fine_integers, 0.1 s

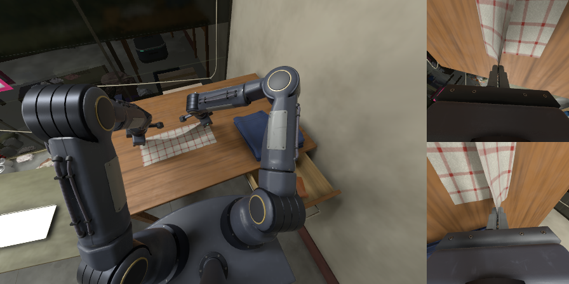R 569 -151 866, 34 -29 -90, 94 16 30, 2. L 538 206 875, 26 37 -89, -96 4 -26, 2. Base. Head -17 57. Camera 40 -21 1504, 51 -16 -84, -30 -96 0
56918,-15072,86592,17873,20030,165,195,53801,20595,87461,-19015,18851,1105,186,0,0,0,-3004,10006

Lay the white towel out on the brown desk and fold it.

55449,-15276,85493,17567,19935,513,58,52355,20394,86290,-18854,18798,935,0,-7,-3,0,-3002,10005
